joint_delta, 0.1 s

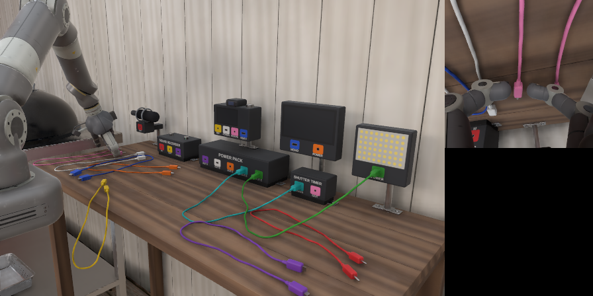R joints -43 48 8 81 -48 50 -15, 587 476 12, 36 -2 -93, 26 96 8, 21, tips 0 -23 157, 30 125 157, 0 21 160, -30 122 159. Torso joints 719. Base. Camera -116 -783 392, 70 67 -25, 69 -72 0

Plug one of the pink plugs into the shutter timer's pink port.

R499505498502499492507501t500500500i500500500m500500500r500503497 B500500500
